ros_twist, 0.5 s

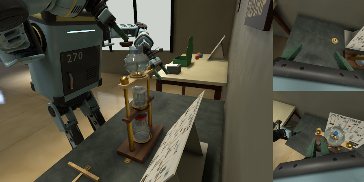R 387 -8 482, 51 38 -77, 60 -80 0, 16. L 427 323 225, 65 -1 -76, -1 -100 0, 110. Base. Camera 760 -548 519, -49 78 -39, 86 50 -7

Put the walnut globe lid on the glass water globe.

right_twist: {linear: {x: 0.077, y: -0.106, z: 0.030}, angular: {x: 0.00, y: 0.00, z: -0.39}}
right_gripper: {position: 0.000}
left_twist: {linear: {x: 0.000, y: 0.000, z: 0.000}, angular: {x: 0.00, y: 0.00, z: 0.00}}
left_gripper: {position: 0.110}
cmd_vel: {linear: {x: 0.000, y: 0.000}, angular: {z: 0.000}}
